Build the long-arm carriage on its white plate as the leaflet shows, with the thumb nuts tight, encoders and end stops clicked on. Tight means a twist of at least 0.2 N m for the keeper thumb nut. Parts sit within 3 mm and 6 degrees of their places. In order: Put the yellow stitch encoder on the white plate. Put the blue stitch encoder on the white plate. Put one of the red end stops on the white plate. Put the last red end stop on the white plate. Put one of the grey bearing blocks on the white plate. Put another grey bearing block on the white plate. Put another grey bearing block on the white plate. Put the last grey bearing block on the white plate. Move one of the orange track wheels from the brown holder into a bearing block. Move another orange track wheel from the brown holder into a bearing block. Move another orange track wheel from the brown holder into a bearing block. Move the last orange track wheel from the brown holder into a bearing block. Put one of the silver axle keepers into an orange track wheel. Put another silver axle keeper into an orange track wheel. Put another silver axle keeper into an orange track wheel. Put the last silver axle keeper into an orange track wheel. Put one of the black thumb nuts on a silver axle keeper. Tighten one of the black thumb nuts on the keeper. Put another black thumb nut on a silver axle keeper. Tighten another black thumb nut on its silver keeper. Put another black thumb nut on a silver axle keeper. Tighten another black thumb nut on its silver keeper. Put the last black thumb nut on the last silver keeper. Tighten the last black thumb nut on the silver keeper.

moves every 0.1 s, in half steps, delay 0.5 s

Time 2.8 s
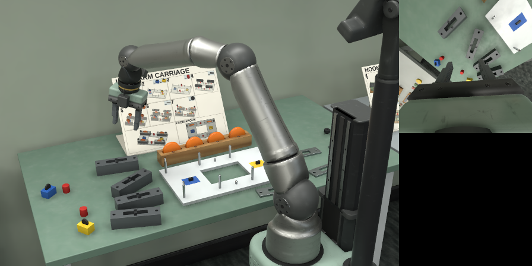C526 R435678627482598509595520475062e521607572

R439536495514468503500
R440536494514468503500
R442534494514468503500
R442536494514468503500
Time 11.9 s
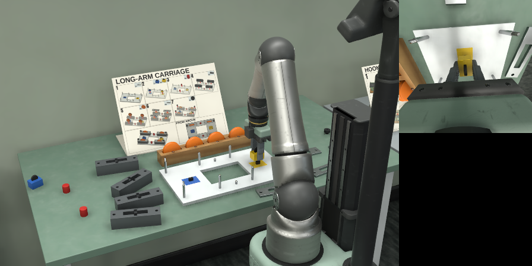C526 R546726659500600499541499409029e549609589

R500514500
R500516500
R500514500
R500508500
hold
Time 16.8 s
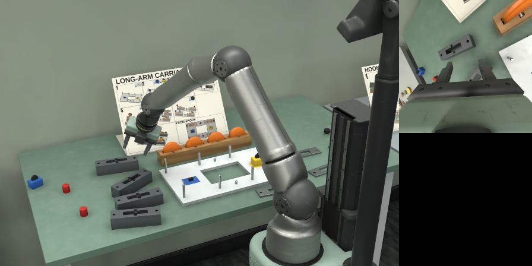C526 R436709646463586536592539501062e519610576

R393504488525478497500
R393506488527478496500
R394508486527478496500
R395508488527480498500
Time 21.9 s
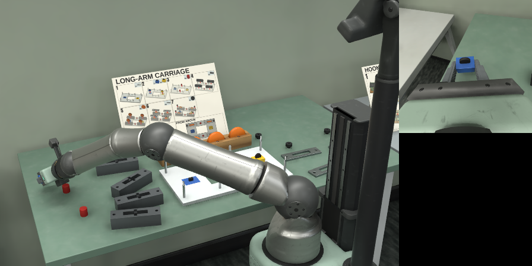C526 R367723626440556557569500572041e471650549

R539538477e495532448
R518536488e492534471
R504526495e493526486
R501518498e494514498
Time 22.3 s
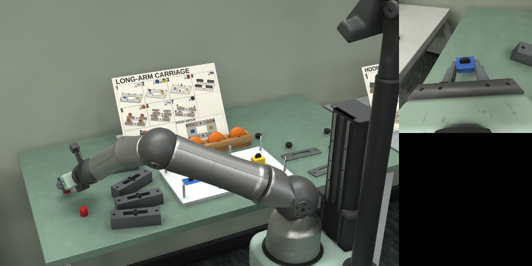C526 R386723616441556558570500571041e473644525

R500512500e496510499
Re498506499
hold
hold
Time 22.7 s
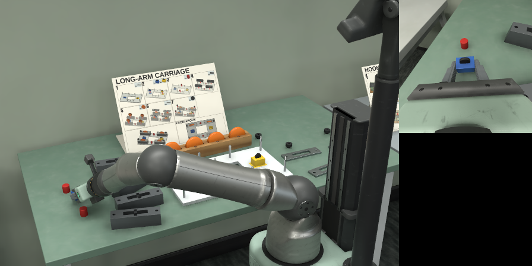C526 R396730611441556558570500571041e473649513

R498500499500500500521
hold
hold
hold
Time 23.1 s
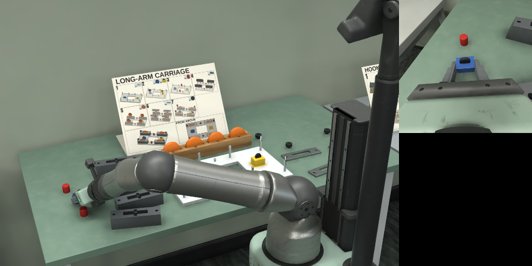C526 R396733611441556558570500571041e472652512

R500496500
R500470500
R501440503500502500500
R502444518499512504500
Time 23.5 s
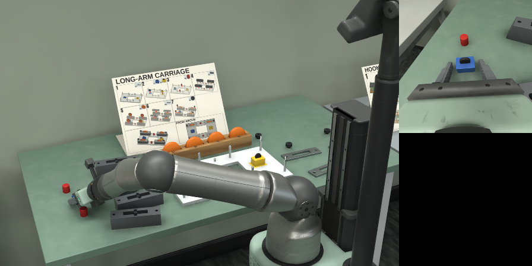C526 R396733611441556558570500571062e472651513

R499466536497522507500
R498484549496530509500
R502490550494534510488
R501496546493534512500
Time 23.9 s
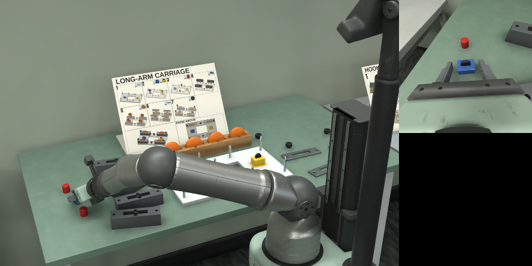C526 R396728611441556559570500571062e473649513

R505496543491532512500
R507498537490532509500
R510496534489532511500
R509498527487532510500
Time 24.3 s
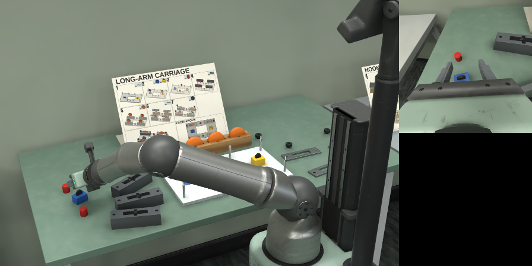C526 R396721619450554567582506557060e475644517

R509498525486532509500
R509500521486530509500
R509500514484530509500
R509500510481530510500
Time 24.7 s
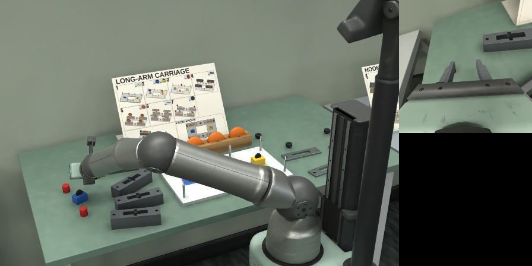C526 R397720628463556574593517533050e473645524

R507500505479528509500
R504500500478528506500
R504500495478526506500
R504502491476524508500
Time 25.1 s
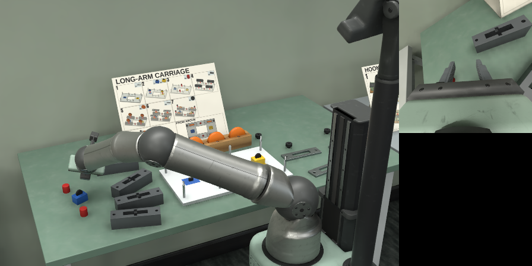C526 R399720633477562575596526508050e472646532

R501500486474524507500
R498500482474524507500
R496502477472522506500
R496502473470520505500
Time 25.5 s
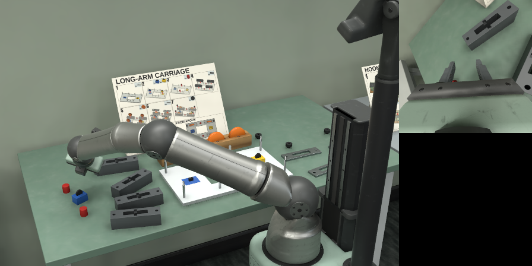C526 R400720634489573568593531482050e472645540

R495502470470518505500
R492502465469518503500
R491502462467516502500
R491502458466514504500
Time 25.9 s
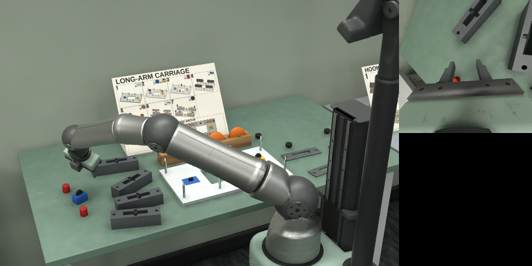C526 R400720630496584554586530459050e473644548

R491502453466512504500
R491504453465510501500
R492506454465508501500
R495502470478504502500
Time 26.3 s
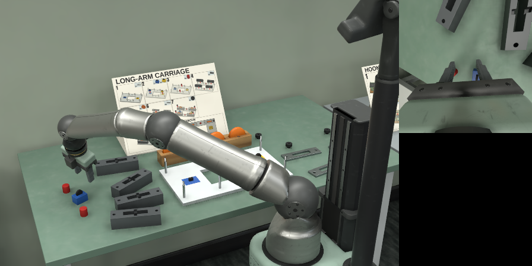C526 R399721623500595532578520441050e474646556

hold
R500502500498500499500
hold
R500500500
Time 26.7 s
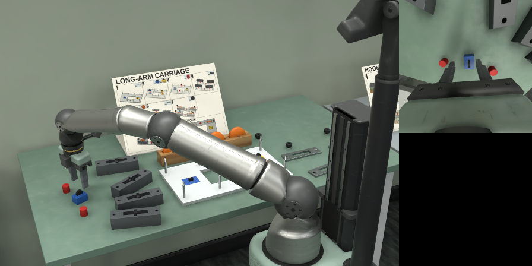C526 R397721612500600507572504431050e474650563

hold
hold
R498520499
R498542499
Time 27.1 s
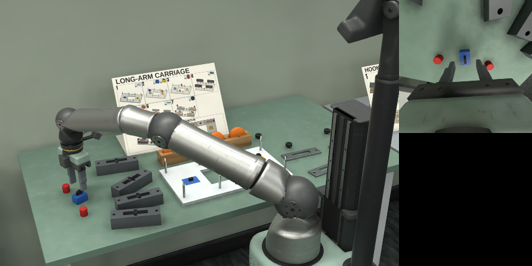C526 R397722610500600500571500430050e475651566

R497550501
R500544500
R500536500
R498522499
R500512500
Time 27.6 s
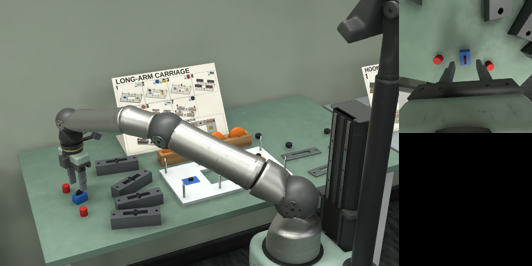C526 R397723610500600500571500430050e474652566

R500508500
R500504500
hold
R500500500500500500460
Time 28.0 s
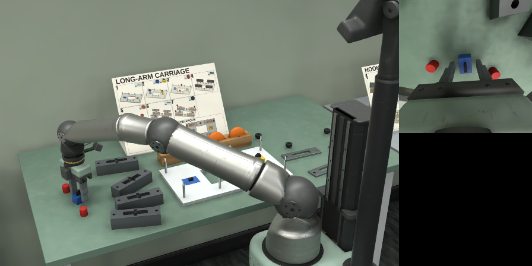C526 R396733610500600500571500430050e473656566

R500500500500500500460
R500500500500500500461
hold
hold
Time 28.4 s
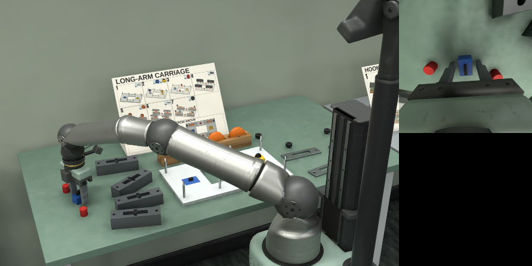C526 R396735610500600500571500430050e473656566

hold
R516468504500502500500
R536438508500506500500e519436484
R563436514500508500500
R584456521501510498500
R599468526500512500500
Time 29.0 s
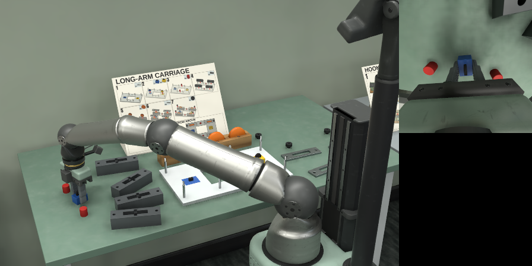C526 R396735610500600500571500430029e473656566

R602478525500512500500
R602486525499512497500
R602490525499512497500
R602494525500512500500
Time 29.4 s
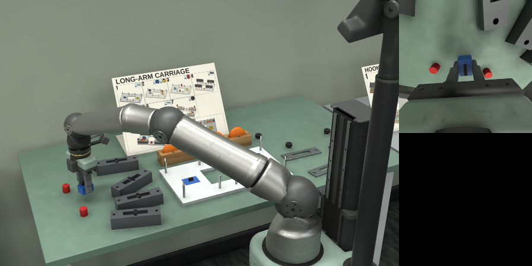C526 R404725612500600500568500427029e477644563

R604496526500512500500e545458496
R604500526501512498500
R602504525501510498500
R602506525500510500500
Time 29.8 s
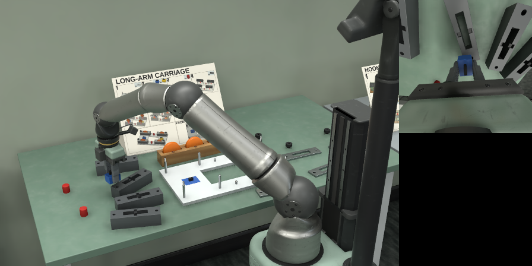C526 R426720617500600500561500421029e489626562

R602508525500512500500
R602512525498512499500
R598518524498512499500
R584522521500510500500
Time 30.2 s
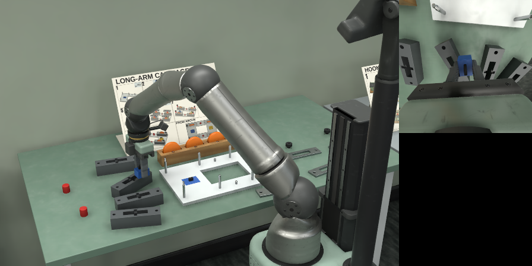C526 R450719623500600500554500416029e499616562

R563524514501508498500
R533516509
hold
R500500500500500500500
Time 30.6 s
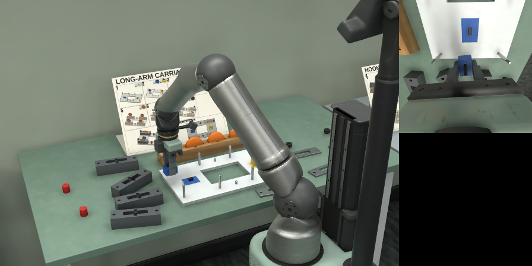C526 R473721629499600500546500411029e509611565

hold
hold
R500504500
R500510500
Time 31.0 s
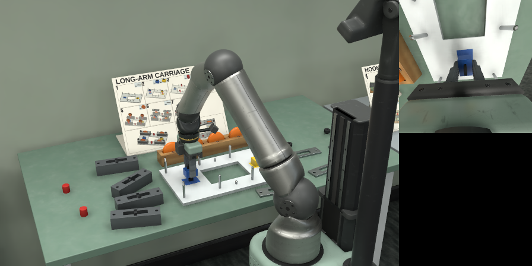C526 R487726633500600500541500409029e513610568

R500514500
R500516500
R500514500
R500512500
hold
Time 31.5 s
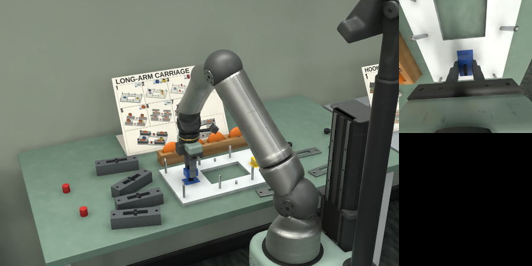C526 R487726633500600500541500409029e512610568

hold
R500504500
R501496498
hold
